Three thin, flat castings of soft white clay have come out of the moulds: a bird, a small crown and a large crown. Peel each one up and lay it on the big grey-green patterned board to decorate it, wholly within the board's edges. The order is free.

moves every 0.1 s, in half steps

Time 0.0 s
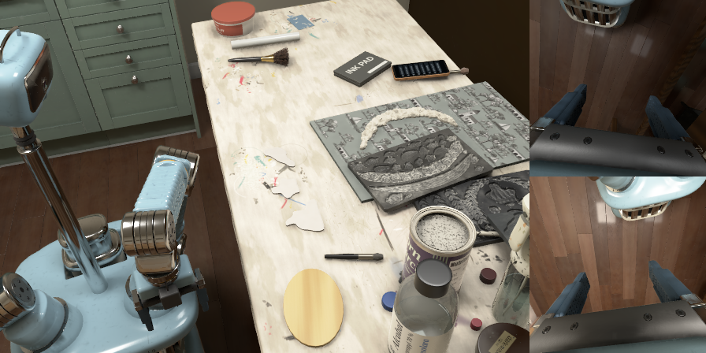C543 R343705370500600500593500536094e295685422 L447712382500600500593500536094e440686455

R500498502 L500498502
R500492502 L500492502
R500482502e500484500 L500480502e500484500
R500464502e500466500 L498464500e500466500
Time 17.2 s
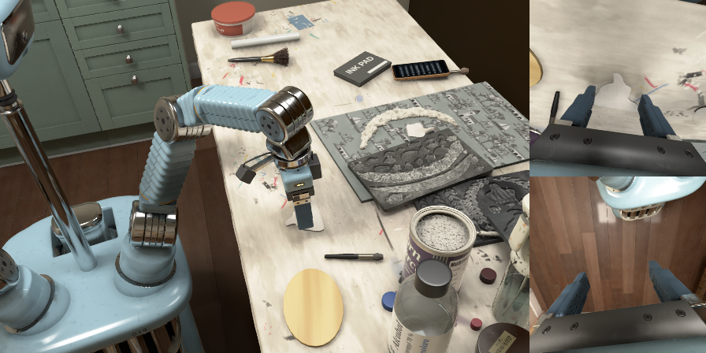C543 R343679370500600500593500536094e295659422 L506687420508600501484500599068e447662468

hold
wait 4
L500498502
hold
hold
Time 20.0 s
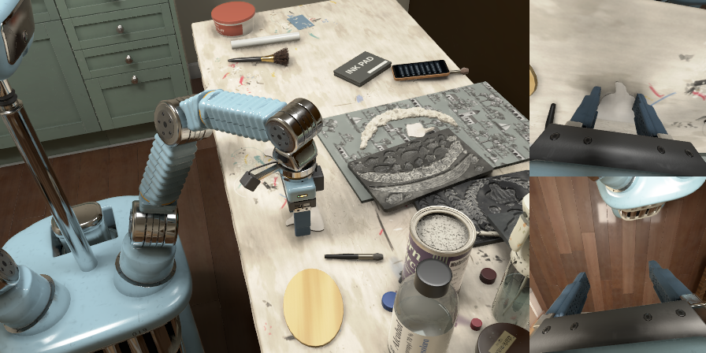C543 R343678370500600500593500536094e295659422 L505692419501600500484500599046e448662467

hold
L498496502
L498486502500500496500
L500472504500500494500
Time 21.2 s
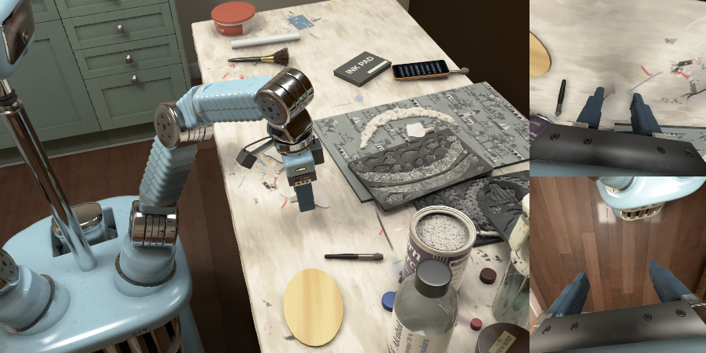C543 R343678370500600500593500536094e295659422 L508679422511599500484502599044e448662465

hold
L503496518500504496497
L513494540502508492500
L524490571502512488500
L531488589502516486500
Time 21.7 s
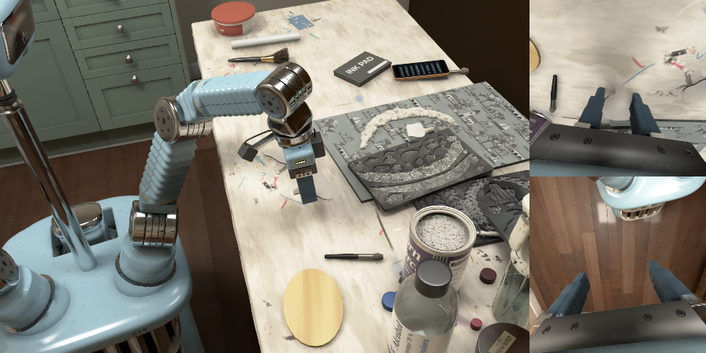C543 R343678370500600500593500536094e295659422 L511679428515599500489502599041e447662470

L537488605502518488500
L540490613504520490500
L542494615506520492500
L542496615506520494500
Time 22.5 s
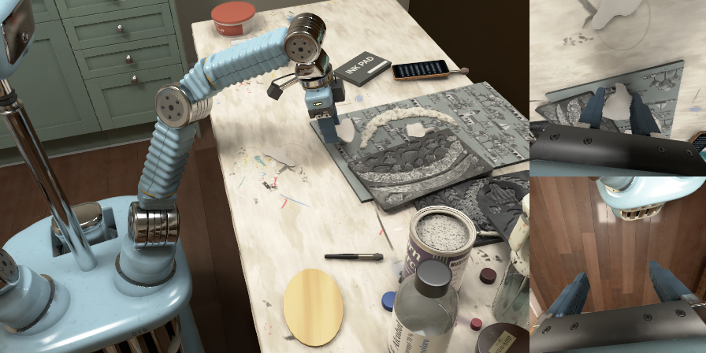C543 R343678370500600500593500536094e295659421 L527678471523597501515495599041e446663483

L533508599506518500500
L525510583506514502500
L514520554502510502500
L505530528502504504500
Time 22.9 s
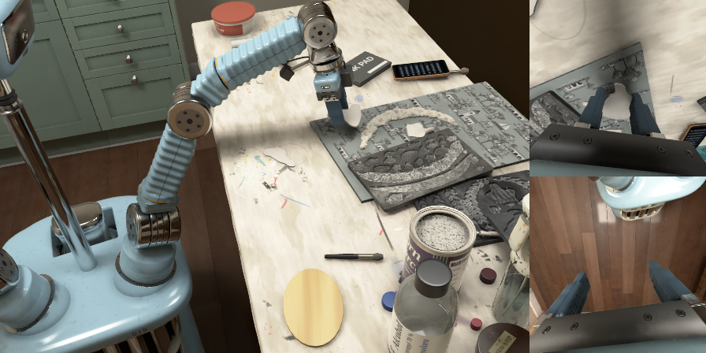C543 R343678370500600500593500536094e295659422 L532681487522598502525493597041e451664477

L498536510500502504500
L494534502500500504515
L496522500
hold
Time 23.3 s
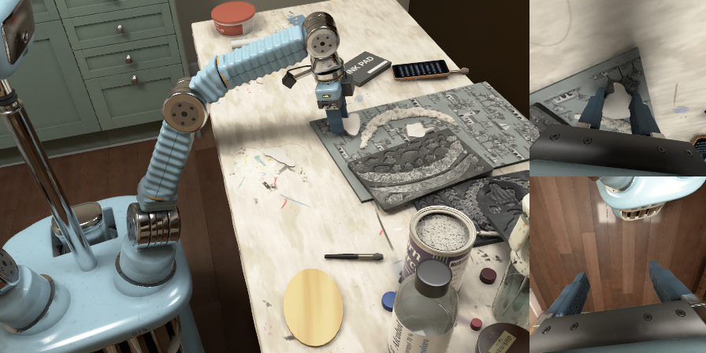C543 R343678370500600500593500536094e295659421 L532688488519598501526494596041e448663483

hold
hold
hold
hold
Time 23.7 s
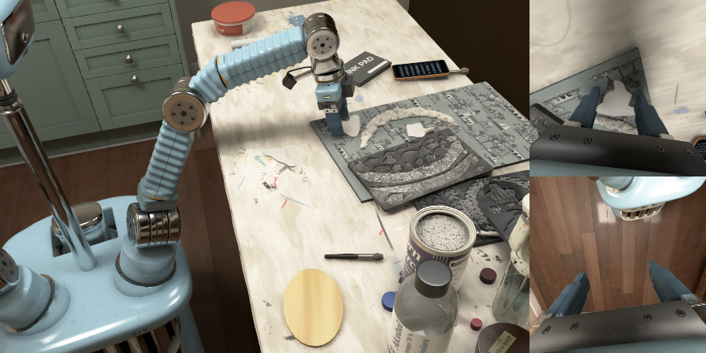C543 R343678370500600500593500536094e295659421 L532688488519598501526494596056e448663483

hold
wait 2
L494482502500500502500
L488466500500502504500
L476458489502506504500
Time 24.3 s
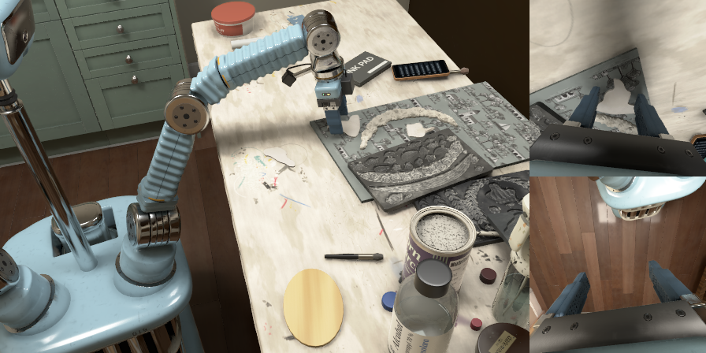C543 R343678370500600500593500536094e295659421 L531687488518598501526494596056e449663480

L467462477500512504500
L453474462496520504500
L444486450494528506500
L434494442496534506500e465506579
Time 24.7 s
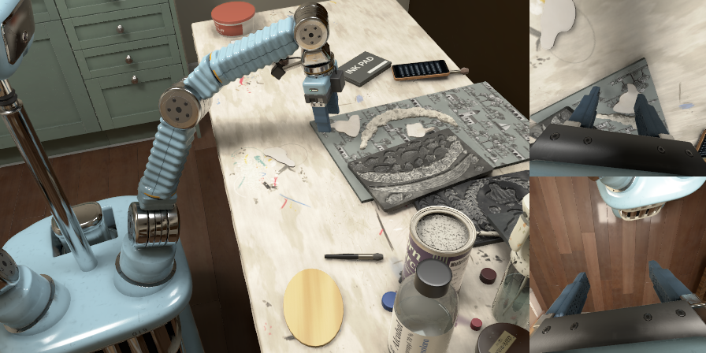C543 R343678370500600500593500536094e295659421 L523681482515599498538497593056e446663486

L430500438498534506500
L428506438500534506500
L426514438504534508500
L432518444504532510500
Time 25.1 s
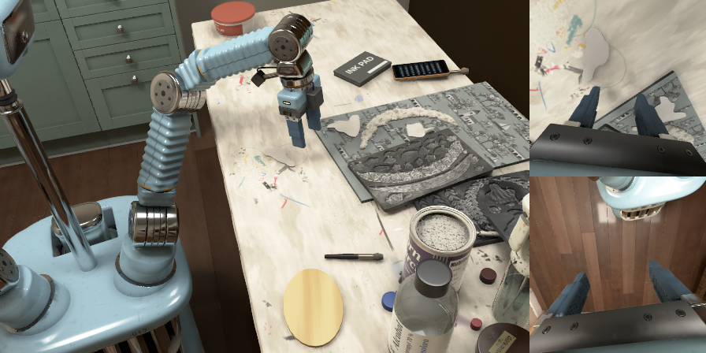C543 R343678370500600500593500536094e295659421 L510682470511599495557498582056e440664497

L440522450504528510500
L455522463504520508500
L469522475502514506500
L484514487
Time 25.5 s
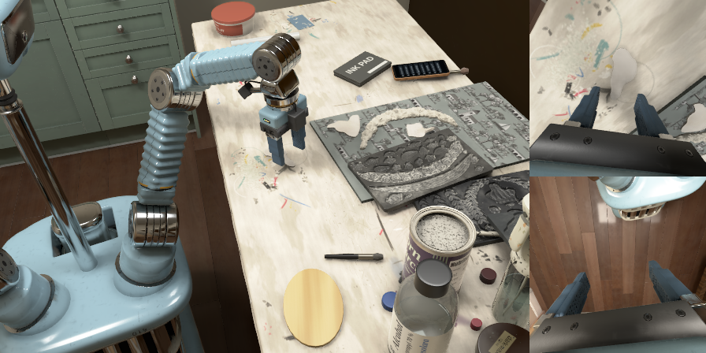C543 R343679370500600500593500536094e295659421 L501687462505600497569499573056e438665501

hold
hold
hold
L498498502502500502480
L500504502504500504500
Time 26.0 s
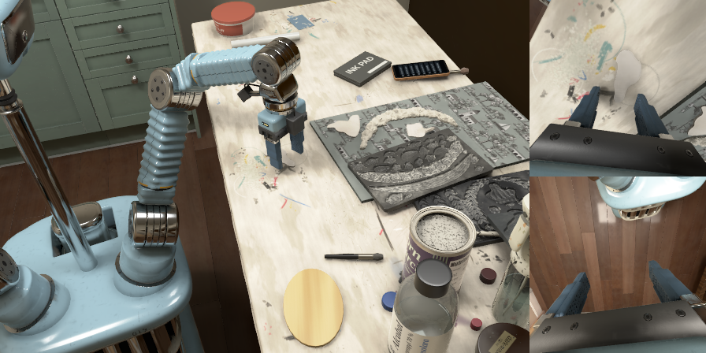C543 R343678370500600500593500536094e295659421 L501688461504600497570500572055e438665501

L500508502506500506500
L500510502504500506500
L498508502
L498508502
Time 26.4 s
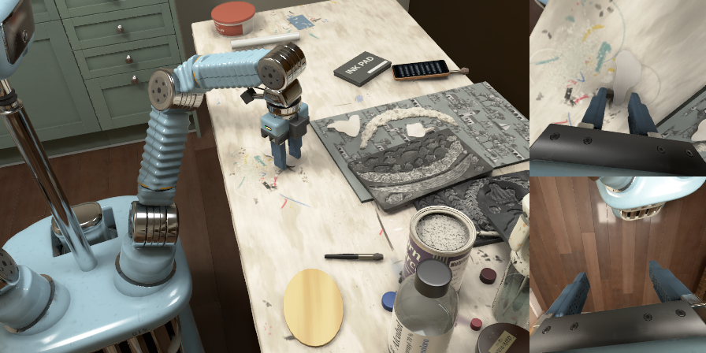C543 R343678370500600500593500536094e295659422 L501690462500600499570500572036e439665499

L498506500
L500506500
L500506500
L498506502
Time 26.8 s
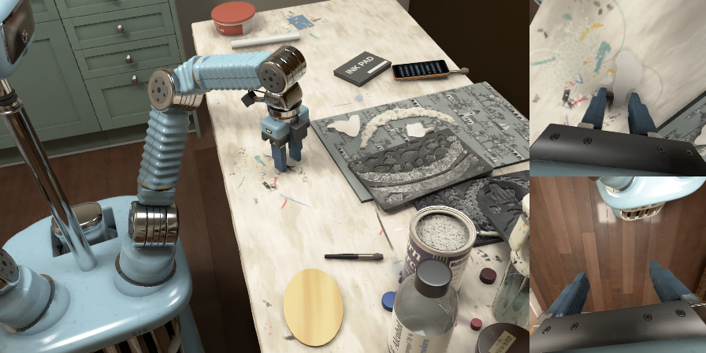C543 R343678370500600500593500536094e295659421 L501692461500600499570500572036e438665500

L498496502
hold
hold
L498498500
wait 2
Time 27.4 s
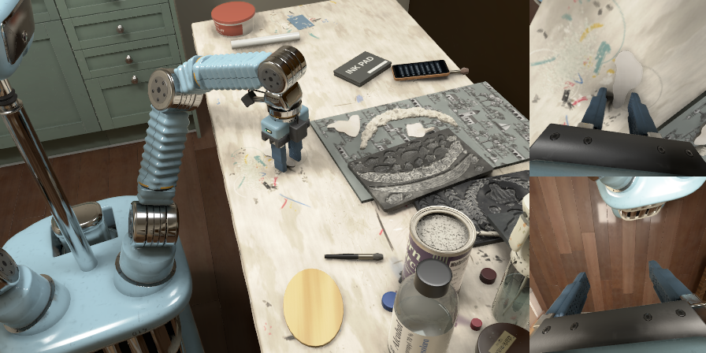C543 R343678370500600500593500536094e295659421 L501692462500600499570500572036e438665500

L498496500500500500477
hold
hold
hold
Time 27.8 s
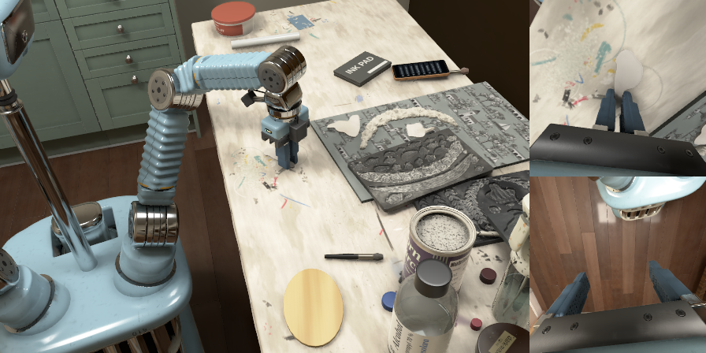C543 R343678370500600500593500536094e295659421 L501692461500600499570500572013e438665500

hold
L498486502500500498500
L498472502496500494500
L500456504494500490500
L502446506492500488500
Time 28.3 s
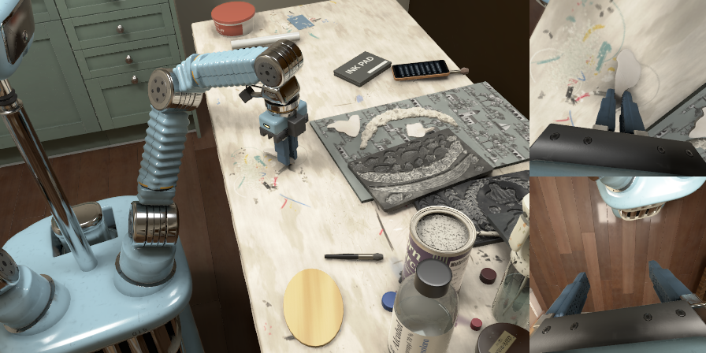C543 R343678370500600500593500536094e295659421 L501688462503600498570499572013e438665500

L502456504494500492500
hold
hold
hold
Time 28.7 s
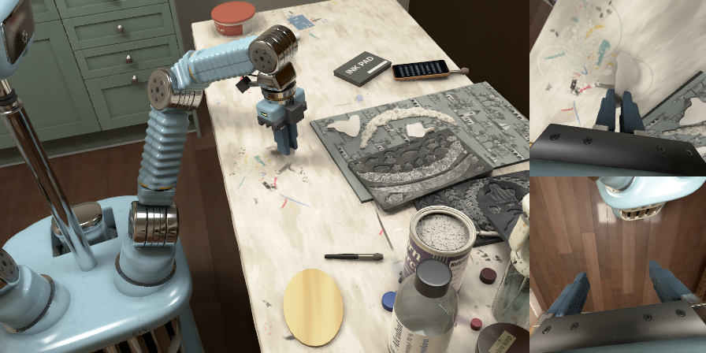C543 R343679370500600500593500536094e295659421 L501682462507600495570499572013e438665500

hold
hold
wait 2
L500476502498502496500
L506458504496504492500
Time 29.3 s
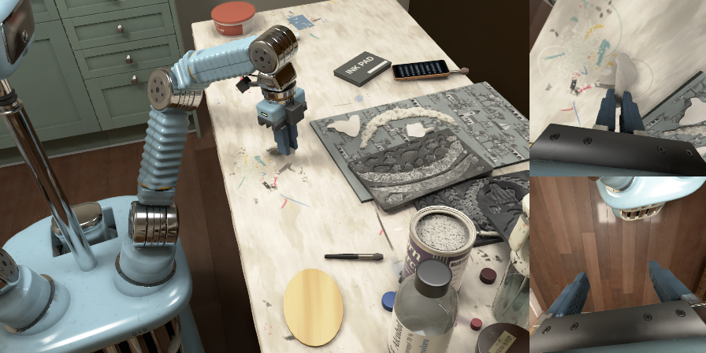C543 R343678370500600500593500536094e295659421 L501682462508600495570498572013e438665499

L520456507494510490500
L536470509496518490500
L556484510498528490500
L566492510500534490500
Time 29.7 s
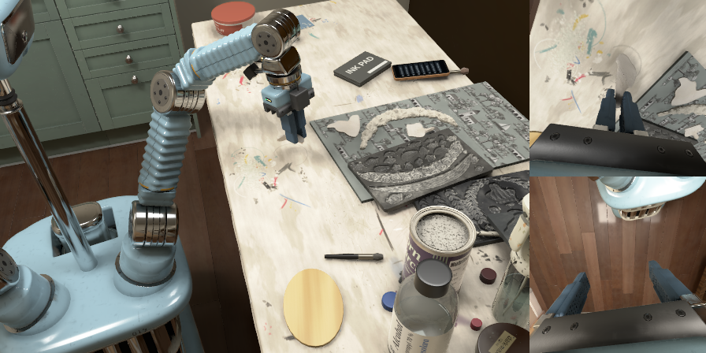C543 R343678370500600500593500536094e295659422 L508676463513599491577496564013e441664495

L572498510502536490500
L574500508504536490500
L574502506506538490500
L570502504506536490500
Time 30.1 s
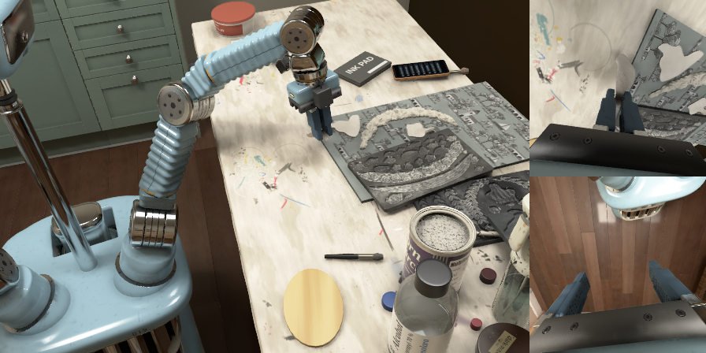C543 R343678370500600500593500536094e295659422 L522676465516598489590490543013e448663483

L560508502506532490500
L552516500504524492500
L534534495504516500500
L516548491502508506500
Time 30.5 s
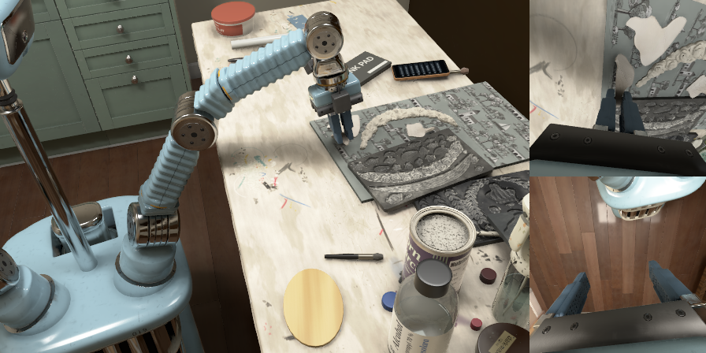C543 R343679370500600500593500536094e295659422 L532680465517598490595486527013e454665468

L502548488502502508500
L498538494500500506515
L498520498
hold
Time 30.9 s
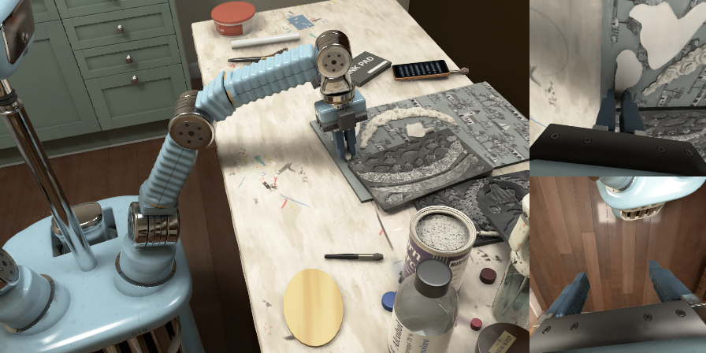C543 R343678370500600500593500536094e295659422 L533688463513599490596490525013e453664469

L498496502
hold
hold
hold
hold
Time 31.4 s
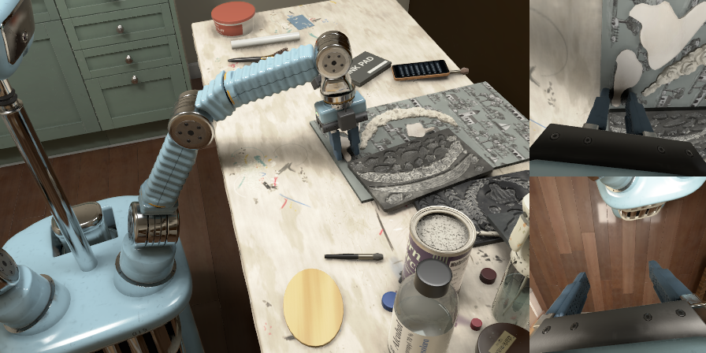C543 R343679370500600500593500536094e295659421 L533688463513599490596490525028e453664469

L494478504
L490458506500500500515
L482448505498500498500
L470448503498500498540
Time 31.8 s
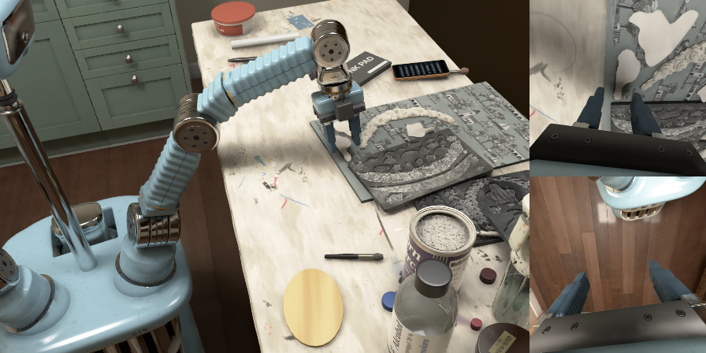C543 R343679370500600500593500536094e295659421 L531682464513599490596490525050e454665467

L450446502496500496535
L440446502494500494537e459488599
L446456502494500492500e465498603
L460468505496500492500
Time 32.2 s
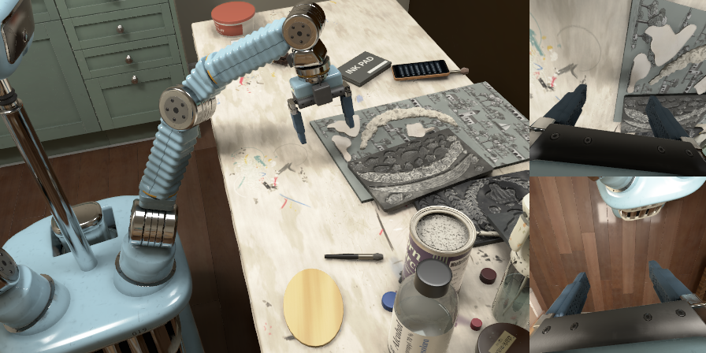C543 R343678371500600500593500536094e295659422 L521673464518597487596486526094e448663482

L476482501
hold
L496496500
hold
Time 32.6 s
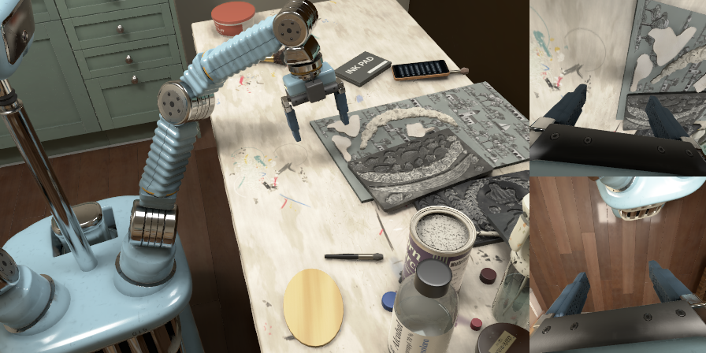C543 R343678370500600500593500536094e295659421 L519672464519597486595485526094e447663486

hold
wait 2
L496496500
hold
hold
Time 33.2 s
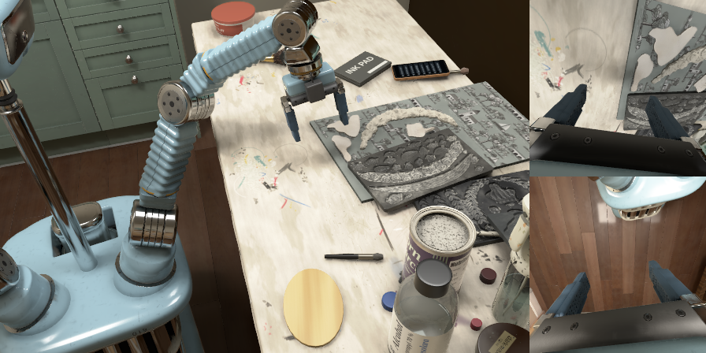C543 R343678370500600500593500536094e295659421 L519672464519597486596485526094e447663486

hold
hold
hold
hold
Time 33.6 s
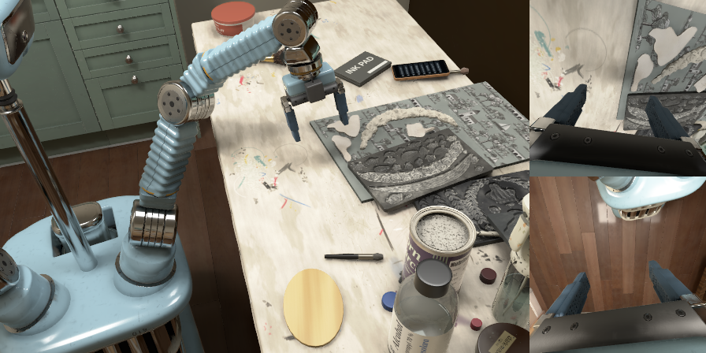C543 R343678370500600500593500536094e295659422 L519672464519597486596485526094e447663486

hold
hold
hold
hold
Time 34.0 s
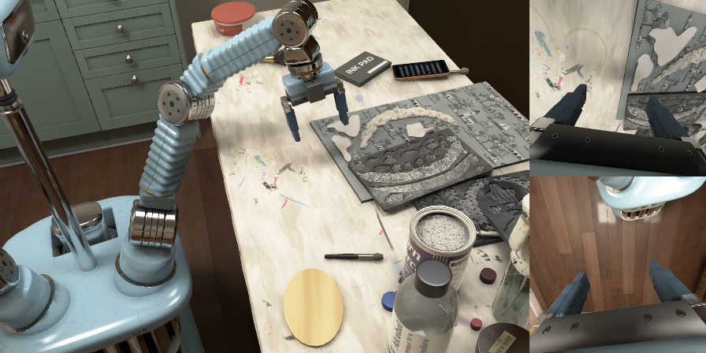C543 R343678370500600500593500536094e295659422 L519672464519597486596485526094e447663486

done
